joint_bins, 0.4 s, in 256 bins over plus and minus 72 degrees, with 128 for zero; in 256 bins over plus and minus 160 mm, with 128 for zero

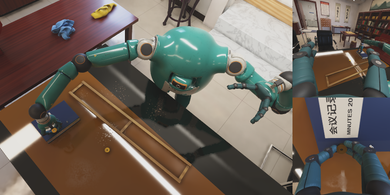R joints 65 84 -61 48 -78 77 13, 468 -659 819, -1 0 -100, -82 57 1, 18, tips 0 -18 145, 12 15 145, -12 18 146. L joints 50 66 31 136 -81 62 -70, 390 172 1281, 58 -81 -7, -81 -58 6, 126, tips 0 75 145, 12 -74 147, -12 -74 147. Torso joints 434. Base. Camera 808 -193 1904, -51 1 -86, -14 99 9

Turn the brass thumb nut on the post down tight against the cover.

128 129 126 129 130 127 213 6 128 126 129 128 129 128 128 130 129 128 128 128 128 128 128 128 255 128 128 128 128 128 128 128 128 128 128 128 128 128
